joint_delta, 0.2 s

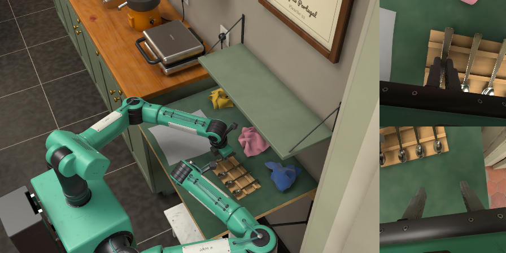R joints 94 29 -92 127 63 -94 102, 507 -66 129, 50 -4 -87, -8 -100 0, 60. L joints 80 24 -84 83 71 -85 57, 696 86 36, 20 -1 -98, -3 -100 0, 9. Torso joints 540. Base. Camera -40 -861 1504, 36 59 -72, 83 -56 -5

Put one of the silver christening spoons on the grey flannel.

L510502508506508486501491
